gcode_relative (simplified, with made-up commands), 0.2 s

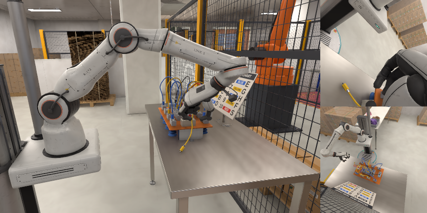R 618 -61 1058, 20 36 -91, -89 46 -1, 17, tips 24 40 155, 24 94 156, 9 62 105, -14 57 94, -31 56 85. Base. Camera 200 -790 1368, 31 91 -28, 95 -32 -1

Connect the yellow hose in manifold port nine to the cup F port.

G91 G1 X-1.7 Y1.2 Z-2.7 A0.2 B0.3 C-1.2 S16.7
